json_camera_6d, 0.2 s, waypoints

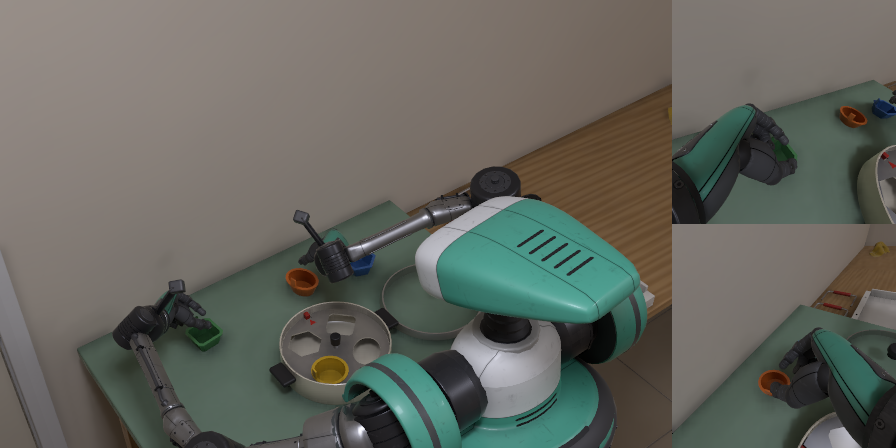R -55 65 1921, -54 31 78, 59 -51 62, 11, tips 15 28 125, 15 65 126, 6 44 75, -10 40 66, -21 39 60. L -267 188 1852, 64 38 67, 40 58 -71, 11, tips 15 -28 124, 15 -65 125, 7 -44 75, -10 -40 66, -21 -39 59. Base. Camera 2286, -2 -76 -65
{"right": {"position": [-0.055, 0.065, 1.921], "rotation": [-0.595, -0.798, -0.095, 0.591, -0.515, 0.621], "gripper": 0.011, "thumb": [0.015, 0.028, 0.125], "index": [0.015, 0.065, 0.126], "middle": [0.006, 0.044, 0.075], "ring": [-0.010, 0.040, 0.066], "little": [-0.021, 0.039, 0.060]}, "left": {"position": [-0.267, 0.188, 1.852], "rotation": [0.656, -0.720, -0.225, 0.396, 0.582, -0.710], "gripper": 0.011, "thumb": [0.015, -0.028, 0.124], "index": [0.015, -0.065, 0.125], "middle": [0.007, -0.044, 0.075], "ring": [-0.010, -0.040, 0.066], "little": [-0.021, -0.039, 0.059]}, "base": [0.000, 0.000, 0.000]}

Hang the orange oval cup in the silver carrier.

{"right": {"position": [-0.071, 0.094, 1.947], "rotation": [-0.609, -0.792, -0.053, 0.608, -0.509, 0.609], "gripper": 0.011, "thumb": [0.015, 0.028, 0.125], "index": [0.015, 0.066, 0.126], "middle": [0.006, 0.043, 0.075], "ring": [-0.010, 0.040, 0.066], "little": [-0.021, 0.039, 0.060]}, "left": {"position": [-0.293, 0.182, 1.865], "rotation": [0.610, -0.782, -0.128, 0.542, 0.530, -0.652], "gripper": 0.011, "thumb": [0.015, -0.029, 0.124], "index": [0.014, -0.065, 0.125], "middle": [0.007, -0.044, 0.074], "ring": [-0.010, -0.040, 0.065], "little": [-0.021, -0.039, 0.059]}, "base": [0.000, 0.000, 0.000]}
